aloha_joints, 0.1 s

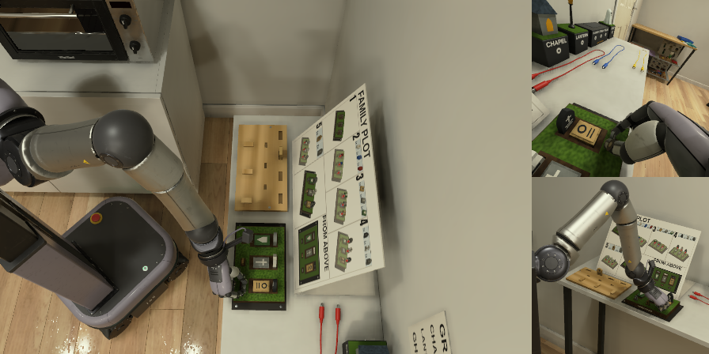R joints 152 42 -55 118 59 27 32, 191 -576 38, 36 -32 -87, -83 -54 -14, 3, tips 14 28 104, 14 49 106, 6 38 53, -8 36 47. Torso joints 762. Base. Camera 65 -764 1065, 32 30 -90, 68 -74 0
[2.649, 0.725, -0.968, 2.055, 1.031, 0.477, 0.564, 0.03, 0.014, 0.028, 0.104, 0.014, 0.049, 0.106, 0.006, 0.038, 0.053, -0.008, 0.036, 0.047, 0.762, 0.000, 0.000, 0.000]

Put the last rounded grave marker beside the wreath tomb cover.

[2.683, 0.792, -0.950, 2.121, 0.771, 0.695, 0.816, 0.00, 0.013, 0.039, 0.100, 0.015, 0.038, 0.101, 0.006, 0.038, 0.053, -0.008, 0.036, 0.047, 0.761, 0.000, 0.000, 0.000]
